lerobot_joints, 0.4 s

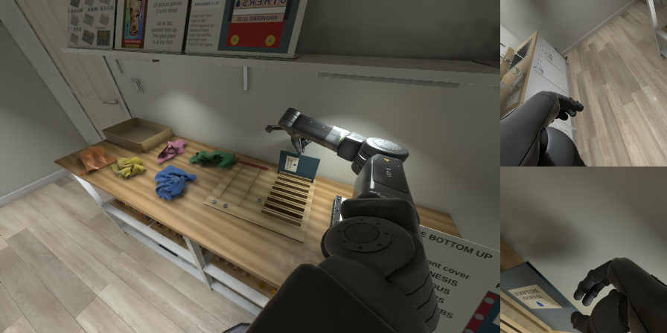R joints 55 79 -53 79 42 -90 57, 375 -692 180, -31 -13 -94, 39 -92 0, 14, tips 15 32 124, 24 61 125, 6 61 125, -10 40 66, -21 39 60. L joints 100 94 -61 141 83 -105 70, 275 380 344, 0 0 -100, -87 -50 0, 96, tips 15 12 123, 21 -106 124, 4 -106 125, -13 -107 122, -28 -104 102. Torso joints 378. Base. Head -43 39. Camera 53 -60 622, 57 -53 -62, -68 -73 0
{"right_j1.pos": 55.0, "right_j2.pos": 78.9, "right_j3.pos": -52.8, "right_j4.pos": 78.7, "right_j5.pos": 41.7, "right_j6.pos": -90.4, "right_j7.pos": 57.4, "right_grip.pos": 14, "right_thumb_x.pos": 14.8, "right_thumb_y.pos": 32.4, "right_thumb_z.pos": 124.2, "right_index_x.pos": 23.6, "right_index_y.pos": 61.2, "right_index_z.pos": 125.0, "right_middle_x.pos": 6.3, "right_middle_y.pos": 61.3, "right_middle_z.pos": 125.0, "right_ring_x.pos": -9.8, "right_ring_y.pos": 40.0, "right_ring_z.pos": 66.1, "right_little_x.pos": -21.3, "right_little_y.pos": 39.2, "right_little_z.pos": 59.8, "left_j1.pos": 99.7, "left_j2.pos": 94.3, "left_j3.pos": -60.9, "left_j4.pos": 141.3, "left_j5.pos": 83.2, "left_j6.pos": -105.0, "left_j7.pos": 70.5, "left_grip.pos": 100, "left_thumb_x.pos": 15.1, "left_thumb_y.pos": 12.0, "left_thumb_z.pos": 123.1, "left_index_x.pos": 21.1, "left_index_y.pos": -105.7, "left_index_z.pos": 124.2, "left_middle_x.pos": 4.0, "left_middle_y.pos": -106.2, "left_middle_z.pos": 125.3, "left_ring_x.pos": -12.5, "left_ring_y.pos": -106.9, "left_ring_z.pos": 121.5, "left_little_x.pos": -28.1, "left_little_y.pos": -104.4, "left_little_z.pos": 102.2, "t1.pos": 378.2, "forward.pos": 0.0, "left.pos": 0.0, "turn_left.pos": 0.0, "pan.pos": -43.2, "tilt.pos": 38.5}

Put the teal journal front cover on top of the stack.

{"right_j1.pos": 53.6, "right_j2.pos": 78.5, "right_j3.pos": -55.6, "right_j4.pos": 78.0, "right_j5.pos": 42.1, "right_j6.pos": -87.1, "right_j7.pos": 60.2, "right_grip.pos": 15, "right_thumb_x.pos": 14.7, "right_thumb_y.pos": 32.5, "right_thumb_z.pos": 124.1, "right_index_x.pos": 23.7, "right_index_y.pos": 61.4, "right_index_z.pos": 125.1, "right_middle_x.pos": 6.3, "right_middle_y.pos": 61.4, "right_middle_z.pos": 125.1, "right_ring_x.pos": -10.2, "right_ring_y.pos": 40.1, "right_ring_z.pos": 66.5, "right_little_x.pos": -20.6, "right_little_y.pos": 39.1, "right_little_z.pos": 59.4, "left_j1.pos": 99.6, "left_j2.pos": 94.4, "left_j3.pos": -61.1, "left_j4.pos": 141.4, "left_j5.pos": 83.1, "left_j6.pos": -104.8, "left_j7.pos": 70.5, "left_grip.pos": 100, "left_thumb_x.pos": 15.1, "left_thumb_y.pos": 12.0, "left_thumb_z.pos": 123.1, "left_index_x.pos": 21.1, "left_index_y.pos": -105.6, "left_index_z.pos": 124.2, "left_middle_x.pos": 4.0, "left_middle_y.pos": -106.2, "left_middle_z.pos": 125.3, "left_ring_x.pos": -12.5, "left_ring_y.pos": -106.9, "left_ring_z.pos": 121.5, "left_little_x.pos": -28.1, "left_little_y.pos": -104.4, "left_little_z.pos": 102.2, "t1.pos": 379.3, "forward.pos": -0.1, "left.pos": 0.0, "turn_left.pos": 0.0, "pan.pos": -43.0, "tilt.pos": 38.5}
